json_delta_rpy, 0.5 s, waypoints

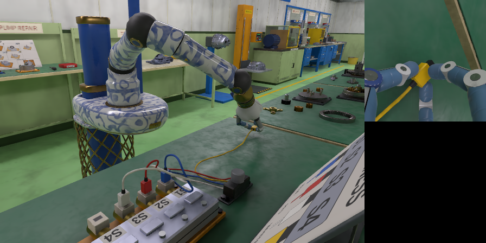R 537 275 39, -9 64 -76, 81 49 32, 17, tips 0 -18 146, 11 6 144, -16 10 146. Base. Camera 997 -547 376, -68 65 -34, 69 73 1

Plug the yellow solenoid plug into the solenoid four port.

{"arm": {"position": {"x": 1.9, "y": -19.6, "z": 31.5}, "rotation": {"roll": 0.1, "pitch": 0.1, "yaw": 0.1}, "grip": 0.02, "thumb": {"thumb_x": 0.0, "thumb_y": 4.0, "thumb_z": -1.4}, "index": {"index_x": 1.1, "index_y": 0.9, "index_z": 0.7}, "middle": {"middle_x": 2.9, "middle_y": -4.0, "middle_z": -1.8}}, "base": {"forward": 0.0, "left": 0.1, "turn_left": 0.0}}
